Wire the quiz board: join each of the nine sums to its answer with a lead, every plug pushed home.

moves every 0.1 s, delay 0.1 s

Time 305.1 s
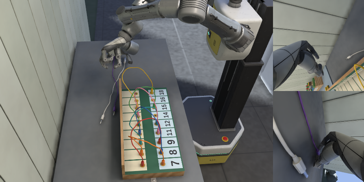C545 R463764598492571570400495494011t517531622i518570624m506547580r489543571e523660609 L470695480500571429600505505010t517468622i518430624m507453580r489457571e555613472

Rt500503500i500496500
Rt501504500i500495500
Ri500495500
Rt501505500i501494500
hold
Rt501504500i501494499
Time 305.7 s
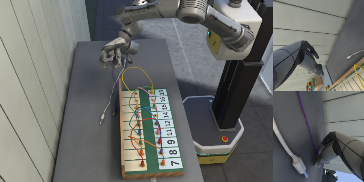C545 R463764598492571570400495494004t517536622i518566625m506547580r489543571e523660609 L470695480500571429600505505010t517468622i518430624m507453580r489457571e555613472

Rt501504500i501493499
Rt501504500
Rt500501500i500497499
Rt500503499i501495497m500500499r500500499
Rt500504498i501494496m500500496r500500497
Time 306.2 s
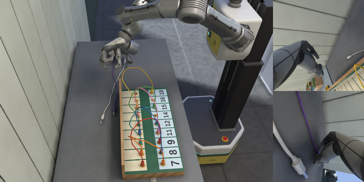C545 R463764597492571570400495494002t518538622i518564625m507547580r489544571e523660609 L470695480500571429600505505010t517468622i518430624m507453580r489457571e555613472

Rt500505499i501493497
Rt500505499m500500497r500500497
Rt500504499m500500497r500500497
hold
Rt500504499m500500497r500500497
Rm500500497r500501497
hold
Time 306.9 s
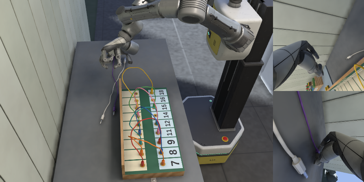C545 R463764598492571570400495494001t518538622i519563624m507547573r489544565e523660609 L470695480500571429600505505010t517468622i518430624m507453580r489457571e555613472

Rm500501497r500501498
hold
hold
R502496502t500507498i501492497r500501499 L501504505
R502491504t501509497i502490496m500500499 L500510509
R500487512t501508497i502491496r500501498e499495514 L500516514
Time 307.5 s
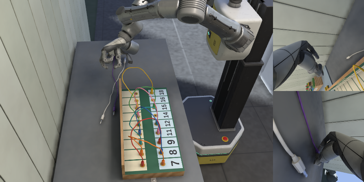C545 R463762598492571570400495494001t518538622i519563624m507548569r489546562e523658610 L470697482500571430600505505010t517468622i518430624m507453580r489457571e554614473

R499486520t500505498i501495498e498497525 L500522518
R499487530i500496498r500501500e499494529 L500530524
R498490537t500505499m500500501r500500501 L500535529
R498492539t500505499 L499538530
R498493539t500505499r500499501e503496534 L499538530
